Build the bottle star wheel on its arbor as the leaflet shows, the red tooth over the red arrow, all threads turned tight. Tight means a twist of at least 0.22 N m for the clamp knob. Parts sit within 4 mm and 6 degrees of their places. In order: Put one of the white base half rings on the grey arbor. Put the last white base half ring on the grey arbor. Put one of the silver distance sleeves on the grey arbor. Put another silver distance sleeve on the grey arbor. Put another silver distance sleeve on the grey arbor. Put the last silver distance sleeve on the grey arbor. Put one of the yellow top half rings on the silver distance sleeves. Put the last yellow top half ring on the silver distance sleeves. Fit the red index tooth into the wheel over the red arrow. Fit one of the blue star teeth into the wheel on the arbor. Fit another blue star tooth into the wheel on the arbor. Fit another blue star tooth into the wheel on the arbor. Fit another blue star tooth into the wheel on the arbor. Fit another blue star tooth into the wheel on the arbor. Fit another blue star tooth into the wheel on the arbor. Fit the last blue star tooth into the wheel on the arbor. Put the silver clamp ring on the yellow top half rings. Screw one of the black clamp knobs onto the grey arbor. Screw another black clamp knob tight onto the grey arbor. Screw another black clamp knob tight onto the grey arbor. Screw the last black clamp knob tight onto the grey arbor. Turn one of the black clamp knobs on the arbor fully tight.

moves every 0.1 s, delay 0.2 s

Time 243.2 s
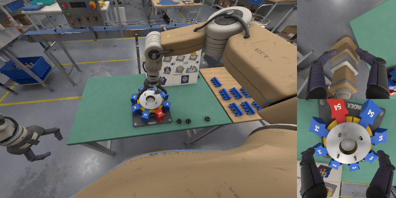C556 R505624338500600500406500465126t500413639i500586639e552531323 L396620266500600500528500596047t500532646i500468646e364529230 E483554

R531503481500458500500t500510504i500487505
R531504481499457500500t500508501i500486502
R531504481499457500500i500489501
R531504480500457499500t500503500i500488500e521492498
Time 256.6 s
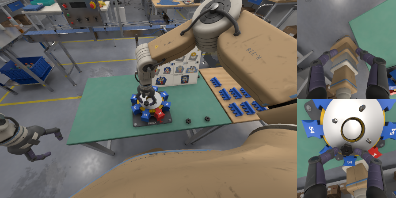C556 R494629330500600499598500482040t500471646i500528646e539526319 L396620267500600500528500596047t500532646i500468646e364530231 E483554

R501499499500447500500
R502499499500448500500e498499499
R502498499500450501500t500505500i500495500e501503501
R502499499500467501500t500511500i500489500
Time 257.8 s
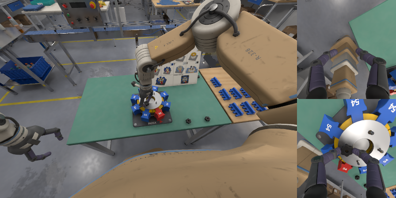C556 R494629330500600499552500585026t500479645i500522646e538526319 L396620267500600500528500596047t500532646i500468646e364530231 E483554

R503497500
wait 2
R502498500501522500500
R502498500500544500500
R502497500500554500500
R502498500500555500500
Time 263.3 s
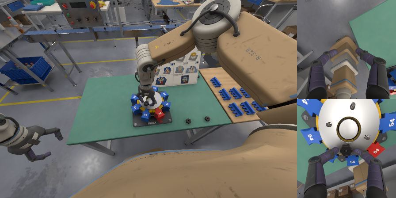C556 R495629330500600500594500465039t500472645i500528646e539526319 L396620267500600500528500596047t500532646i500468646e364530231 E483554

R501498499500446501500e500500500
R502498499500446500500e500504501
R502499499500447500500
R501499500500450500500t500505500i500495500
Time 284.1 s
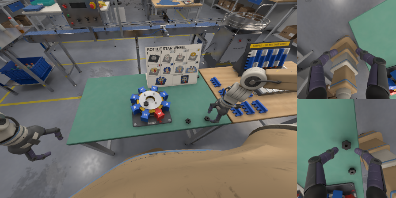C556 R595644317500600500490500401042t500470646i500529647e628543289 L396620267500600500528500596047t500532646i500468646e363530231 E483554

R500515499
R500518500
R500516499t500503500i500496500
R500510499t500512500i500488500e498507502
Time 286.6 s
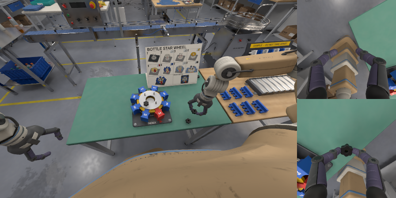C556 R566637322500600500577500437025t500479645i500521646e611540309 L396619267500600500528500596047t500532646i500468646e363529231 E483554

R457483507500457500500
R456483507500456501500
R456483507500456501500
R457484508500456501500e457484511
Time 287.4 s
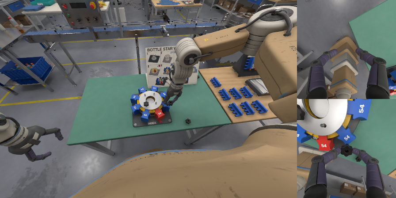C556 R528624329500600500580500560025t500479645i500521646e575530324 L396620267500600500528500596047t500532646i500468646e363530231 E483554

R472501505501470501500
R483508503501481501500
R493507501500491501500
R499502500500497500500
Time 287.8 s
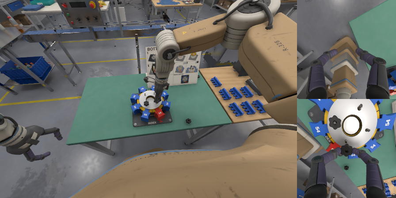C556 R512621332500600500535500594025t500479645i500521646e559527324 L396619267500600500528500596047t500532646i500468646e364529230 E483554

hold
hold
hold
hold
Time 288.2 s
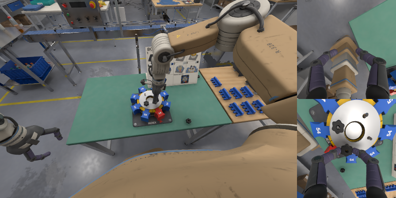C556 R509623332500600500526500596025t500479645i500521646e556528324 L396619266500600500528500596047t500532646i500468646e364529230 E483554

R503499499
R504499499
hold
hold
hold
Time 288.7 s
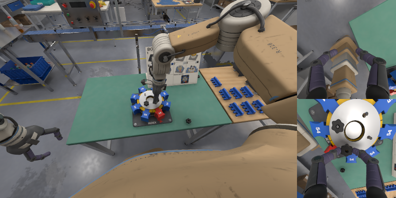C556 R510623332500600500527500596025t500479645i500521646e557528324 L396619266500600500528500596047t500532646i500468646e364529230 E483554

R501501499501495500500
R501503499501491500500
R501504499501493500500
R501504499
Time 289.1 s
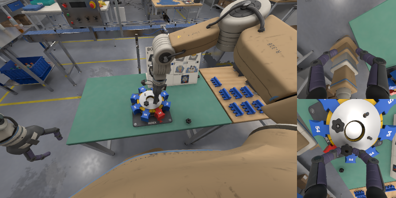C556 R510623332500600501522499598025t500479645i500521646e557528324 L396619266500600500528500596047t500532646i500468646e364529230 E483554

R501505499
R501506499
R502506499
R502505499
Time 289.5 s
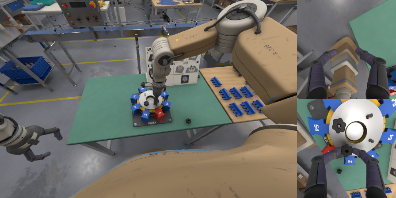C556 R510626332500600501518499598025t500479645i500521646e556529324 L396619266500600500528500596047t500532646i500468646e364529230 E483554

R501503500
hold
hold
hold
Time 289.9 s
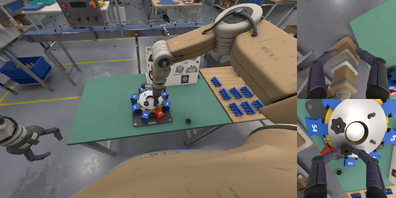C556 R510628332500600501518499598025t500479645i500521646e556531324 L396619267500600500528500596047t500532646i500468646e364529230 E483554

R502499499500522501500t500530485i500457474
R501499500499545501500t500532483i500455471
R501499500499554500500i500454471
R501499499500554500500
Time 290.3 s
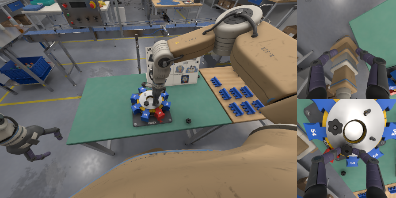C556 R510628332500600501540499592025t500479645i500521646e556532324 L396619267500600500528500596047t500532646i500468646e364529230 E483554

R501499499500554500500e499503500
R502499500500554500500
R502499500500555500500e499499500
R502499499500554500500
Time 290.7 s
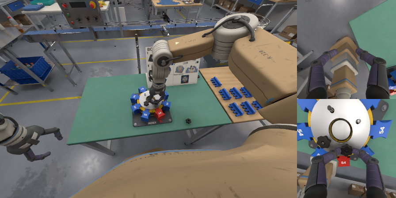C556 R510628332500600500594500535024t500479645i500520646e557535325 L396619267500600500528500596047t500532646i500468646e364529230 E483554

R502499499500555500500e499499500
R502499500500555500500e498498500
R502499499500555500500e498498500 Le501497502
R502499499501556500500
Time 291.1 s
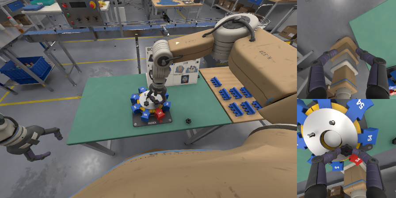C556 R510629332500600499590500456024t500479645i500520646e558536325 L396620267500600500528500596047t500532646i500468646e364529230 E483554

R502499499500555500500e500503500
R502499499500553500500e498499500 Le500503501
R502499499500555500500e498499500 Le500503501
R502499499500555500500e499500500
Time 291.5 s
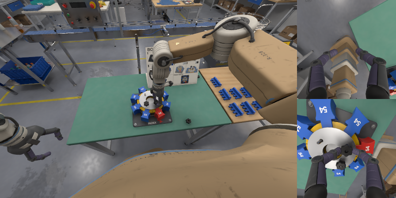C556 R510629332500600500530500405024t500480645i500520646e558536325 L396620267500600500528500596047t500532646i500468646e364529231 E483554

R502499499500554500500
R502499499500554500500e498500500 Le501499502
R502499499500554500500
R502499499500554500500e498498499
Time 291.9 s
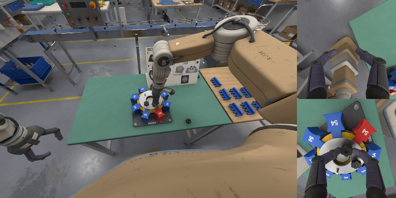C556 R510629332500600500450500413024t500480645i500521646e558536325 L396620267500600500528500596047t500532646i500468646e364529230 E483554

R502499499500554500500
R501499499500554500500e497498500 Le501501502
R501499499500555500500
R501499499500555500500e498500500
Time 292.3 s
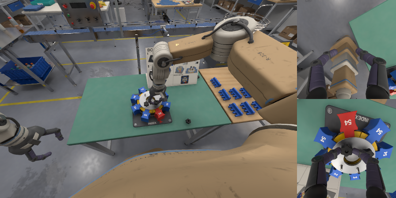C556 R510630332500600500403500475024t500480645i500521646e558537325 L396621267500600500528500596047t500532646i500468646e364529231 E483554

R501499499500554500500e497499499
R501499499500555500500
R501499499500555500500e499501500 Le501499502
R501499499500550500500t500525489i500463481
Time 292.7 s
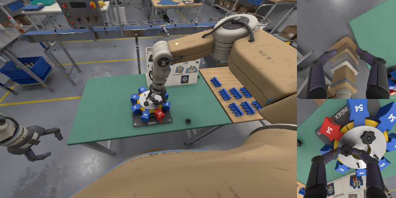C556 R510629332500600500416500554024t500480645i500520646e557536325 L396620267500600500528500596047t500532646i500468646e364529231 E483554

R501499499500532500500t500509497i500486495
Rt500499500i500501500
R502499499500497500500t500497500i500503500
R502498499500487500500t500496500i500504500
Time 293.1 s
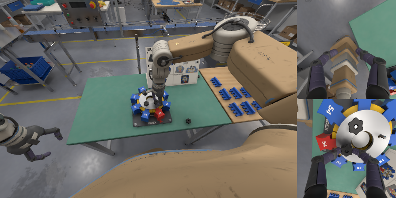C556 R510629332500600500459500591026t500479645i500521646e558537325 L396619267500600500528500596047t500532646i500468646e364529230 E483554

R501498499500471500500e497493500
R501498499500456500500
R502499499500449500500t500498500i500502500
R502499500500448500500i500502500e496488499
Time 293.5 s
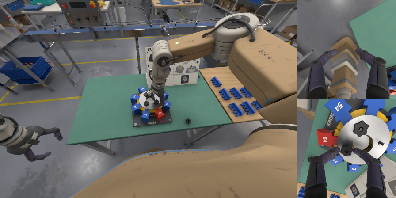C556 R510628332500600500434500575034t500474645i500525646e557535325 L396619266500600500528500596047t500532646i500468646e364528230 E483554

R501499499500447501500
R501498499500449500500t500499501
R501499499500448500500t500499501
R501498500500448500500e494490498
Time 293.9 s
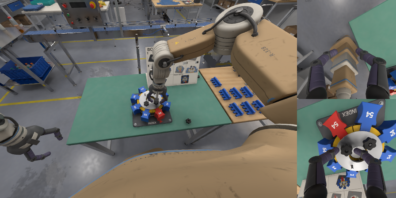C556 R510629332500600500400500507037t500473645i500527646e556531324 L396619267500600500528500596047t500532646i500468646e364529230 E483554

R501499499500448500500i500501500
R501499499500448500500
R502499499500448500500
R502498499500447500500e498496499
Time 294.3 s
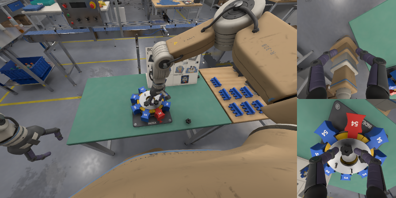C556 R510629332500600500424500435039t500472646i500527646e554527323 L396620267500600500528500596047t500532646i500468646e364529231 E483554

R501498499500448500500e499501500
R501499499500449500500
R501499499500448500500e501504501
R501499499500447500500
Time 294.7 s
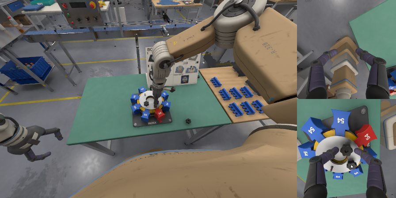C556 R510629332500600500491500400039t500472646i500528646e553525323 L396620267500600500528500596047t500532646i500468646e364529231 E483554

R502499499500448500500e499501500
R501499499500448501500
R502499499500448501500e500500500
R502498500500448500500e499501500
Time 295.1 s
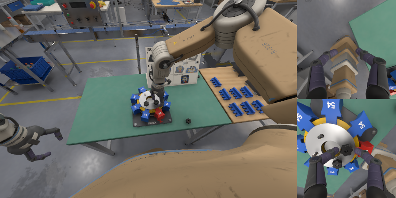C556 R510629332500600500564500424039t500472646i500528646e553525323 L396620267500600500528500596047t500532646i500468646e364529231 E483554

R501499500500447500500e498502500
R501499499500448500500e500504501
R501499499500448500500 Le500502501
R501499499500448501500e499501500
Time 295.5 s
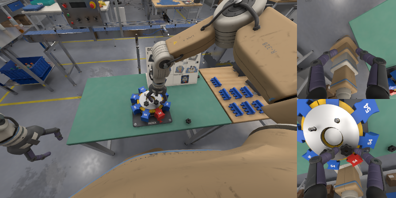C556 R510629332500600500600500501039t500472646i500528646e553526323 L396620267500600500528500596047t500532646i500468646e364529231 E483554

R501499499500448501500e499501500
R502499499501452500500t500506500i500495501e499500500
R502499499501467500500t500511500i500489501
R501498499500484500500t500503500i500498500
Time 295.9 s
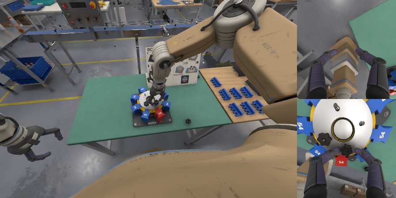C556 R510629332500600500572500569038t500473646i500527646e553525323 L396620266500600500528500596047t500532646i500468646e364529230 E483554

Rt500508497i500488496
Rt500521490i500470485
Rt500532483i500456473
Rt500532483i500455473
